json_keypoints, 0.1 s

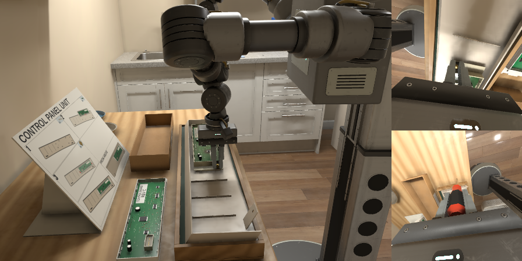R 419 -310 280, -1 0 -100, -99 -11 1, 28. L 383 148 65, -1 0 -100, 99 11 -1, 8. Base. Camera 374 969 516, 8 -92 -38, -100 -7 -3
{"right": {"points": [421.2, -310.4, 399.8, 443.4, -307.6, 279.5, 395.5, -312.8, 280.2]}, "left": {"points": [384.9, 148.0, 184.6, 397.2, 149.9, 64.5, 369.7, 146.9, 64.8]}, "base": [0.0, 0.0, 0.000]}

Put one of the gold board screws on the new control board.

{"right": {"points": [421.2, -310.4, 400.0, 429.4, -309.1, 279.9, 409.5, -311.3, 280.2]}, "left": {"points": [384.7, 148.3, 187.5, 395.8, 150.1, 67.4, 370.9, 147.4, 67.6]}}
